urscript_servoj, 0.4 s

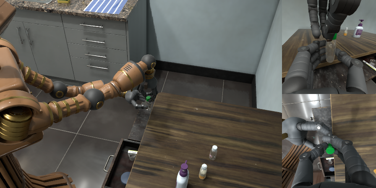R joints 65 -15 35 -7 -101 58, 731 -72 862, 0 -1 -100, 70 -72 1, 8, tips 0 -11 143, 23 -7 140, 0 15 147, -23 14 147. L joints 36 -9 42 90 -60 -14, 724 -75 809, 40 -91 0, -91 -40 0, 19, tips 0 23 144, 23 -14 146, 0 -14 146, -23 -12 146. Torso joints 665. Camera 130 -1068 1931, 36 65 -67, 87 -50 -1
servoj([1.1370, -0.2583, 0.6188, -0.1210, -1.7673, 1.0098]) # right
rq_move(238) # right
set_thumb([0.000, -0.011, 0.143]) # right
set_index([0.023, -0.007, 0.140]) # right
set_middle([0.000, 0.015, 0.147]) # right
set_ring([-0.023, 0.014, 0.147]) # right
servoj([0.6321, -0.1565, 0.7258, 1.5623, -1.0476, -0.2421]) # left
rq_move(216) # left
set_thumb([0.000, 0.023, 0.144]) # left
set_index([0.023, -0.014, 0.146]) # left
set_middle([0.000, -0.014, 0.146]) # left
set_ring([-0.023, -0.012, 0.146]) # left
set_torso([0.665])

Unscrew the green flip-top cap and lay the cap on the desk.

servoj([1.0818, -0.2694, 0.7281, -0.1359, -1.8171, 0.1991]) # right
rq_move(255) # right
set_thumb([0.000, 0.010, 0.131]) # right
set_middle([0.000, -0.003, 0.139]) # right
set_ring([-0.023, -0.008, 0.137]) # right
servoj([0.6337, -0.1576, 0.7205, 1.5623, -1.0469, -0.2433]) # left
rq_move(246) # left
set_thumb([0.000, -0.005, 0.131]) # left
set_index([0.023, 0.002, 0.139]) # left
set_middle([0.000, 0.003, 0.139]) # left
set_ring([-0.023, 0.005, 0.139]) # left
